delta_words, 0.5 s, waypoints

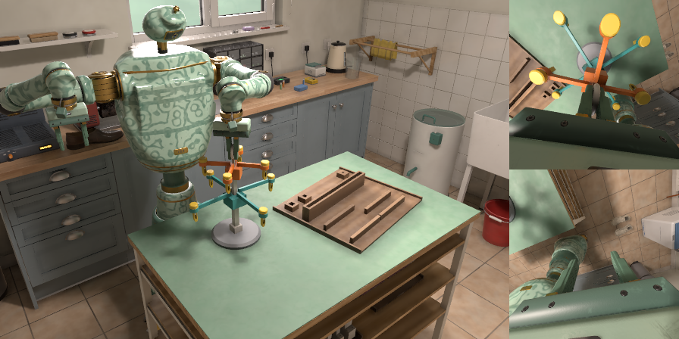R -566 535 1199, -1 100 1, -88 0 -48, 60. L -74 589 1219, 0 100 0, -99 0 14, 8. Base. Camera 904, 0 47 88, 100 1 0

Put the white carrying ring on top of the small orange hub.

R right 0 L down 23 away 1 close 8
